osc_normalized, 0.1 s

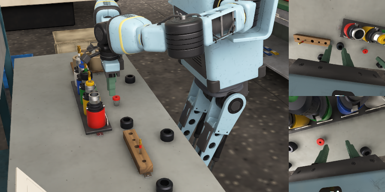R 377 -117 104, 1 0 -100, 0 -100 0, 54. L 440 160 186, 0 -1 -100, -6 -100 1, 32. Base. Camera 650 1184 727, -27 -84 -48, -95 31 0

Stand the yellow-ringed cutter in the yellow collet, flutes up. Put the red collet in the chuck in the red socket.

[-0.002, 0.082, -0.033, 0.000, 0.000, 0.000, 0.01, -0.045, 0.137, -0.039, 0.000, 0.000, 0.000, 0.42, 0.000, 0.000, 0.000]
